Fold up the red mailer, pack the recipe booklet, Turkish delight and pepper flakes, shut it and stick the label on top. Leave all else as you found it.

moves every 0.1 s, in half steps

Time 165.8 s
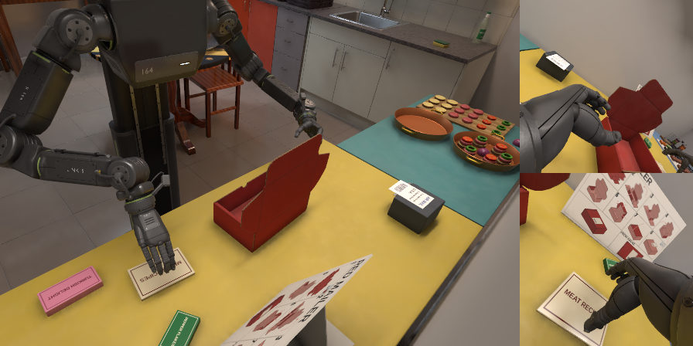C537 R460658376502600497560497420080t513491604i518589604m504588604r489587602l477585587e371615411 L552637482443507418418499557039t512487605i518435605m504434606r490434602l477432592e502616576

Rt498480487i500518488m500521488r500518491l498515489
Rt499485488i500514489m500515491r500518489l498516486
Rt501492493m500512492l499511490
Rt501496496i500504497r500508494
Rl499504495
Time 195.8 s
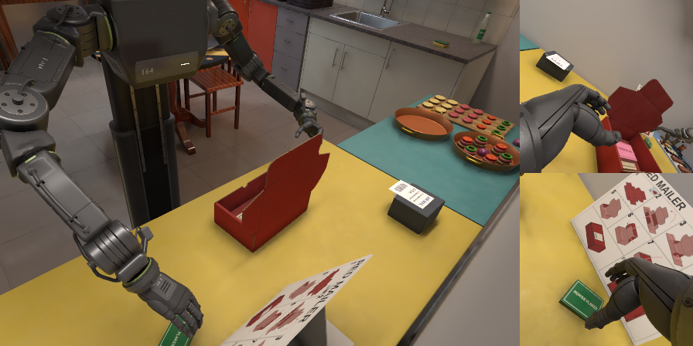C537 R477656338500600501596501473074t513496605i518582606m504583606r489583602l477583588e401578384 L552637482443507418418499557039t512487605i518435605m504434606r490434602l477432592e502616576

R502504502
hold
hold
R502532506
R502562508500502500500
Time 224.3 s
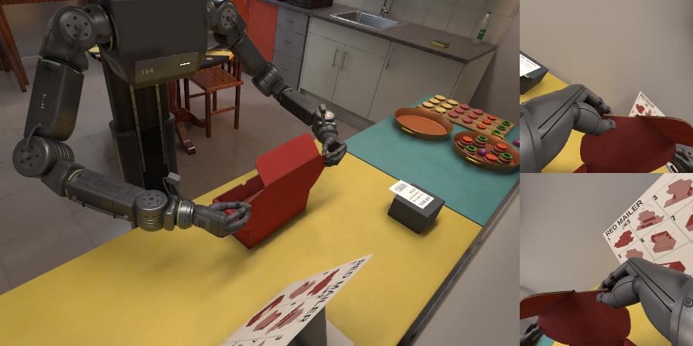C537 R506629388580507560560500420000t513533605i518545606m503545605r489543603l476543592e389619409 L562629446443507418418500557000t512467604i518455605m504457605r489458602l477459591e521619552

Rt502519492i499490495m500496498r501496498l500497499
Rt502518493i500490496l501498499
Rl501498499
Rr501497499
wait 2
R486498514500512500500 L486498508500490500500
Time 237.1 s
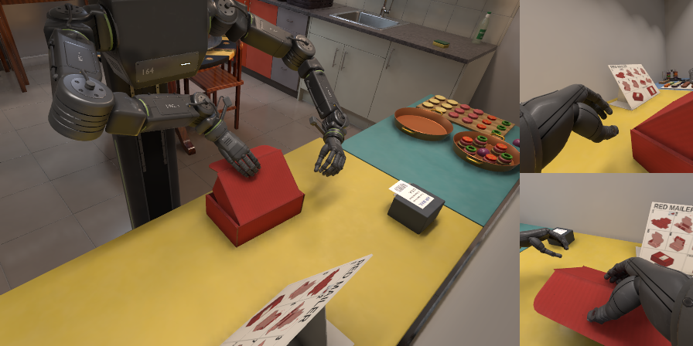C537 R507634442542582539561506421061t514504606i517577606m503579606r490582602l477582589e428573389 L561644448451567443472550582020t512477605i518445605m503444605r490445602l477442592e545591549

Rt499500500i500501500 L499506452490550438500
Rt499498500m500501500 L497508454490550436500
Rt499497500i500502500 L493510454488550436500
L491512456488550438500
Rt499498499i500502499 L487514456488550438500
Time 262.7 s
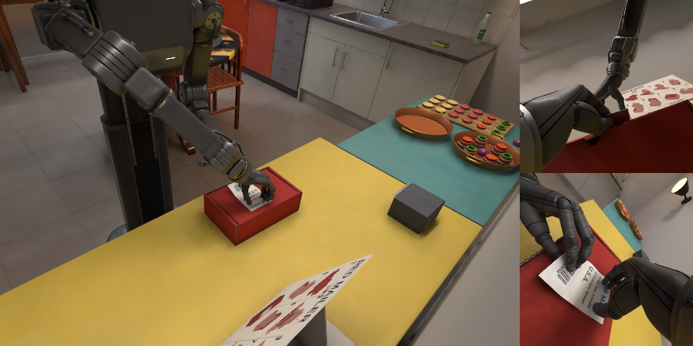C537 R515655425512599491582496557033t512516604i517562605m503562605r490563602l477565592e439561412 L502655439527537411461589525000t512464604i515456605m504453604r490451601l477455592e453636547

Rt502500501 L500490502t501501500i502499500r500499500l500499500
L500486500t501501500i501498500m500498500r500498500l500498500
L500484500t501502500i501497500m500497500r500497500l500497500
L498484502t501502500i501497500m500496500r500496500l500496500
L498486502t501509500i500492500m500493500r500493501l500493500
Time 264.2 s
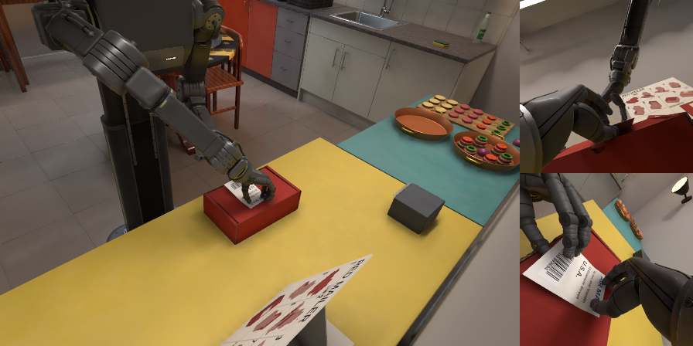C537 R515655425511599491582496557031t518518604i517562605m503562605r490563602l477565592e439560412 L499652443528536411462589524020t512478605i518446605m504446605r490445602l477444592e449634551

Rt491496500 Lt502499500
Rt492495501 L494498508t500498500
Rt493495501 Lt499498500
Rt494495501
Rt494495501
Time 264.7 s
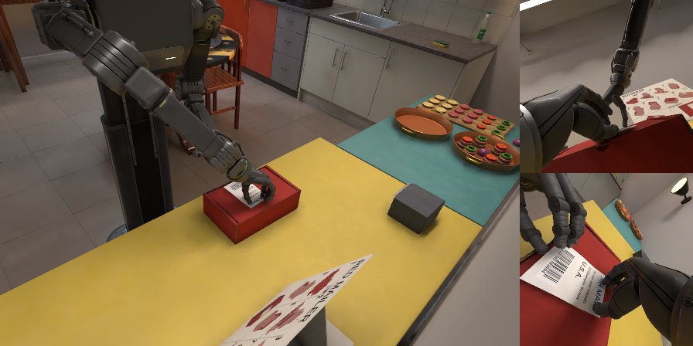C537 R515655426512599491582496557033t512517604i517562605m503562605r490563602l477565592e439561412 L497651446528536411461589524018t513476605i518446605m504446605r490445602l477444592e447633554

hold
Rt497496500
L500500498
Rt498496500
hold
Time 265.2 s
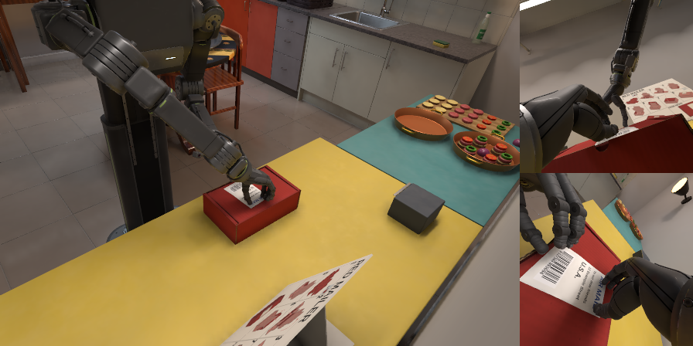C537 R515655426512599491582496557034t510516604i517562605m503562605r490563602l477565592e439561412 L497651446527536411461589524017t513476605i518446605m504446605r490445602l477444592e448633553

Rt499497501 L500502498
hold
Rt500497501
hold
hold
R500494498t500496500 L485492518
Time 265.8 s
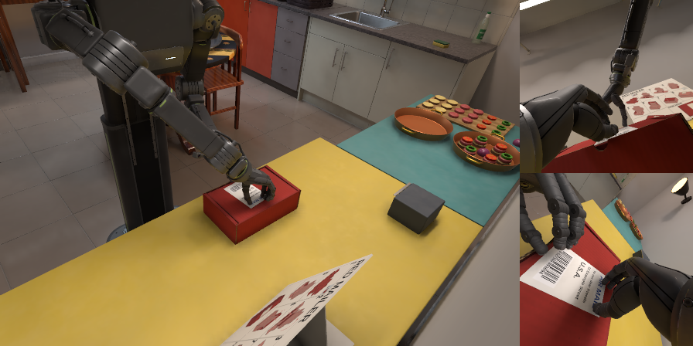C537 R515654425512599491582496557033t511516605i517562605m503562605r490563602l477565592e439561412 L497652445527536411461589524017t513476605i518446605m504446605r490445602l477444592e448634553

R496480502502496500500 L471484537
R481474525502486498500t501496500 L476470561
R466476551500476498500t501500500 L494454576
R464492553500476498500t501503500 L513444588
R475508539 L527440593498500500500
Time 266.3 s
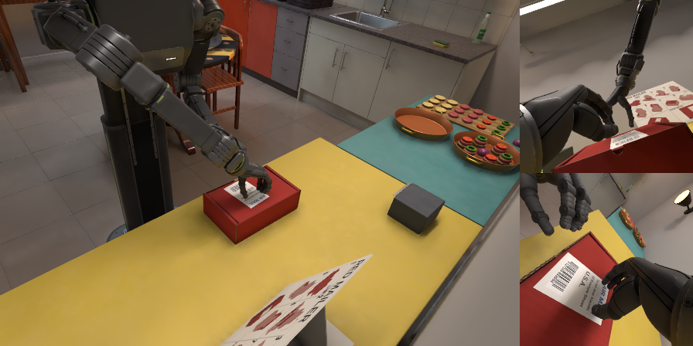C537 R511652431513599492576495565036t512514605i517562605m503562605r490563602l477565592e437557411 L495646456527537411461589525017t513476605i518446605m504446605r490445602l477444592e444629565

R487522518 L533438593
R494528508 L533440587
R496522502 L522454563
R498508502
R498492500
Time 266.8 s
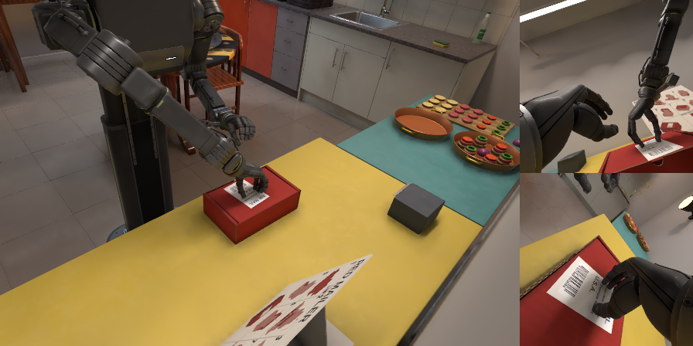C537 R510655433513599492574495567034t511516605i517562605m503562605r490563602l477565592e437560411 L501636471527537411461589525017t513476605i518446605m504446605r490445602l477444592e447622578

R496480502t502501500
R480474515 L500498500
R465478531t501500500
R463494533
R473510525
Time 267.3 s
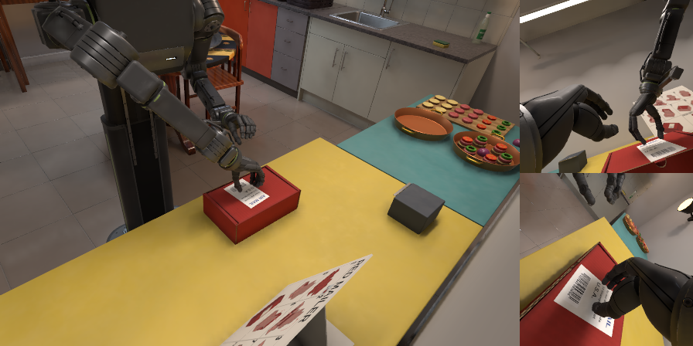C537 R506652436513599493574495567033t513516605i517562605m503562605r490563602l477565592e435556409 L501635472527536411461589524017t513476605i518446605m504446605r490445602l477444592e447622579

R486522512
R494528506
R496522502
R498508502
R496492502
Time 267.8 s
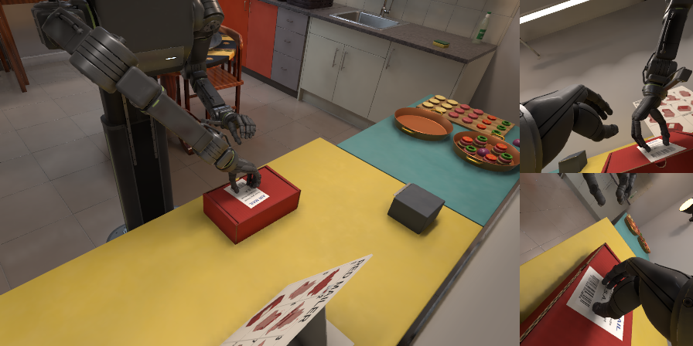C537 R505655438513599492574495567033t512517604i517562605m503562605r490563602l477565592e435558409 L501635472527536411461589524017t513476605i518446605m504446605r490445602l477444592e447622579

R496480502
R482474515
R467478529
R465494531
R473510523
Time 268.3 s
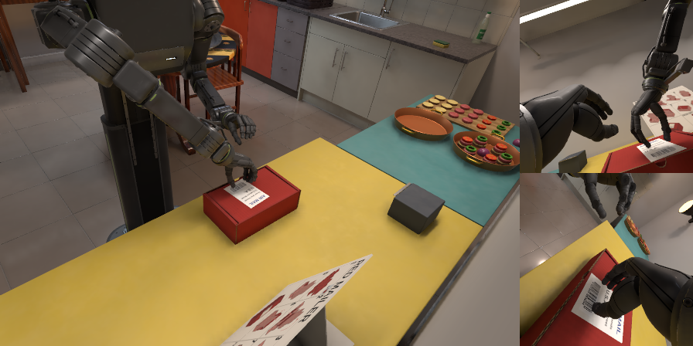C537 R501652441513599493574495567034t513516605i517562605m503562605r490563602l477565592e433555408 L501635472527536411461589524017t513476605i518446605m504446605r490445602l477444592e447622579

R486522512
R494526506 L500500500
R498520502
R498512502
hold
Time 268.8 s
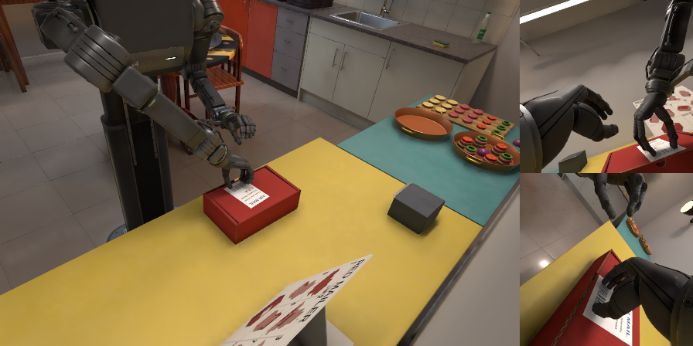C537 R500655442513599493574495567034t512516604i517562605m503562605r490563602l477565592e433558408 L501635472527536411461589524017t513476605i518446605m504446605r490445602l477444592e447622579

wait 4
Rt502501500
hold
hold
hold
Rt502501501
hold
Rt503501501
hold
R500508500502500500500e496508498
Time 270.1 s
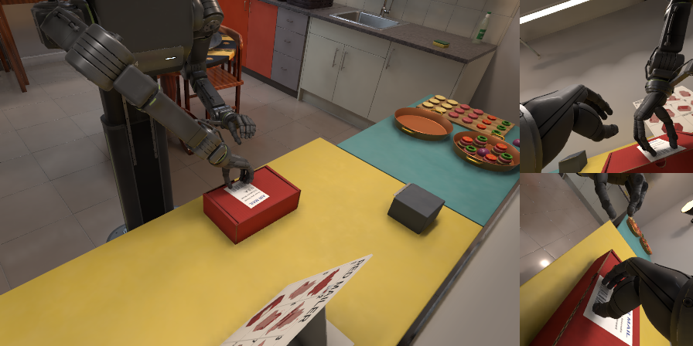C537 R500655442513599492574496567033t512516605i517562605m503562605r490563602l477565592e434557408 L501635472527536411461589524017t513476605i518446605m504446605r490445602l477444592e447622579

R498508500e508498508
R496498498t503498500i500503500m500503500r500503500l500503500e494502494 Lt500503500i500497500m500497500r500497500l500497500
R486464494t503491500i500509500m500509500r500509500l500509500e482468489 Lt500509500i500491500m500491500r500491500l500491500
R470426489502502498500t503483500i500514500m500514500r500514500l500512499e465432483 Lt500514500i500486500m500486500r500486500l500487500
R447398478500506498500t500486500e441404474 Lt500517500i500483500m500483500r500487501l500485500
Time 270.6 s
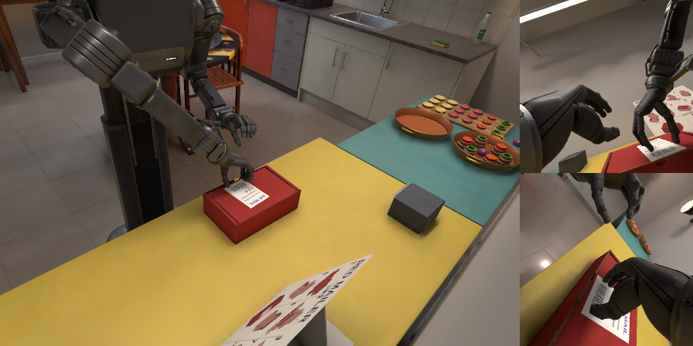C537 R499653442512599493574496567043t514512605i517567605m503568605r490568602l477571592e432553407 L501635471527536411461589524027t513481605i518441605m504441605r489440602l477439592e447622579

R423396468500508500500t498493500e368472426 Lt500515500i500485500m500486500r500486500l500488499
R405410459500510500500l500502499e317532406 Li500491500r500490500
R384422448502510504500e293554406
R354432436502504510500e277544419 Lm500498500
R336442437504498512500e278528445
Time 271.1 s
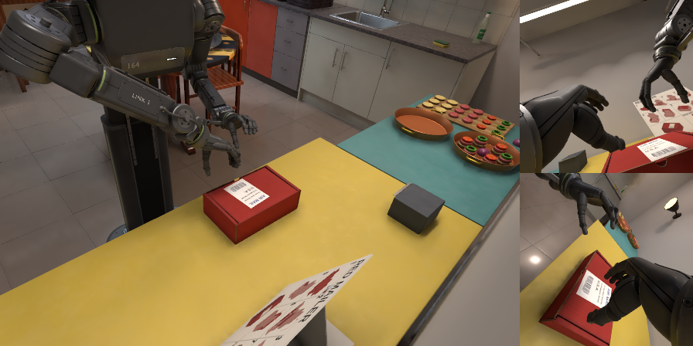C537 R485635433514598490581494559062t513502605i518576605m503577605r489577602l477578590e405551394 L501635472527536411461589524061t513498605i518424605m504424605r489423602l477424591e447622579

R354458438504498506500e307522476
R380472440e336524495
R421486456e388524503
R455494475e436512504
hold
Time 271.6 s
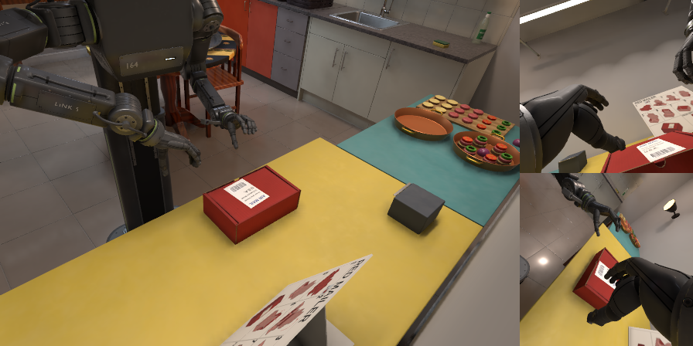C537 R462629422512599492580495560062t513502605i518576605m503577605r489577602l477578590e375556392 L501635471527536411461589524062t513498605i518424605m504423606r489423602l477424591e447622579

hold
hold
hold
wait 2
R500500500 L498498504
R502500502
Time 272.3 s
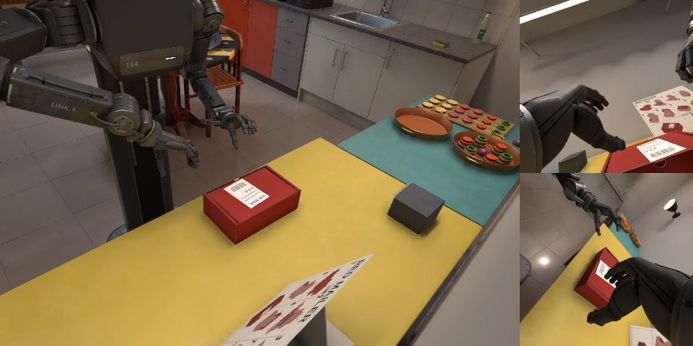C537 R462629422512599492580495560062t513502605i518576605m503577605r489577602l477578590e375556392 L501635471527536411461589524062t513498605i518424605m504423606r489423602l477424591e447622579

hold
hold
hold
hold
hold
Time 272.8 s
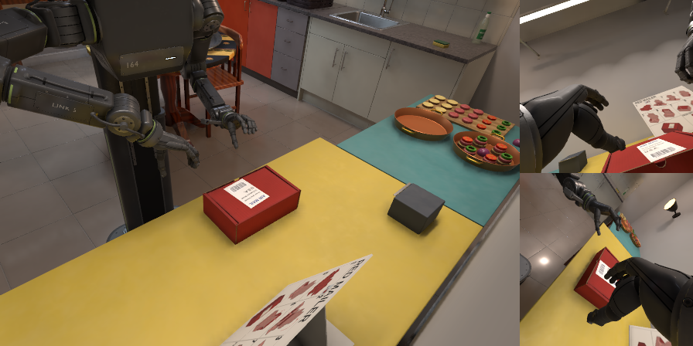C537 R462629422512599492580495560062t513502605i518576605m503577605r489577602l477578590e375556392 L501635472527536411461589524062t513498605i518424605m504423606r489423602l477424591e447621579

hold
hold
hold
hold
hold
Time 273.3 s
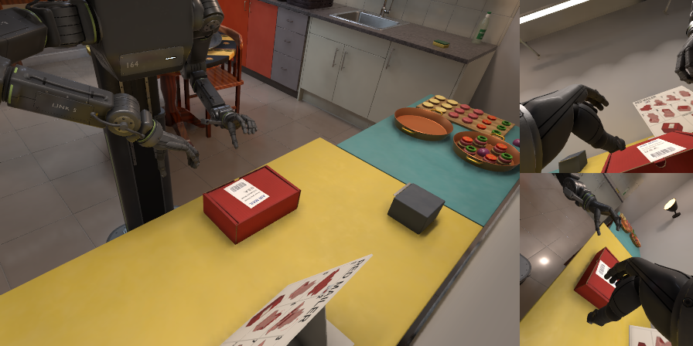C537 R462629422512599492580495560062t513502605i518576605m503577605r489577602l477578590e375556392 L501635472527536411461589524062t513498605i518424605m504423606r489423602l477424591e447621579

done
